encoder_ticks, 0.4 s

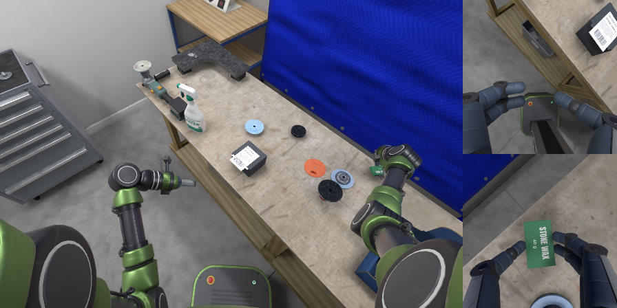R joints 39 31 52 22 -46 116, 592 -641 948, 1 -34 -94, -99 -13 3, 41, tips 0 -31 146, 12 27 146, -12 28 147. L joints 20 -12 122 57 -104 77, 433 203 1054, 36 -20 -91, -8 -98 19, 40, tips 0 29 130, 12 -28 131, -12 -28 131. Torso joints 800. Base. Head 3 57. Camera 105 1 1792, 54 3 -84, 5 -100 0
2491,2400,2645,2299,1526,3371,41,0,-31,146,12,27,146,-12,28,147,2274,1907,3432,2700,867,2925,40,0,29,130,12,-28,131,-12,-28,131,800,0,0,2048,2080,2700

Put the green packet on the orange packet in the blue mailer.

2482,2232,3006,2393,1280,3273,22,0,-18,143,12,19,144,-12,17,144,2274,1906,3432,2700,867,2924,40,0,29,130,12,-29,131,-12,-28,131,800,0,0,2048,2081,2700
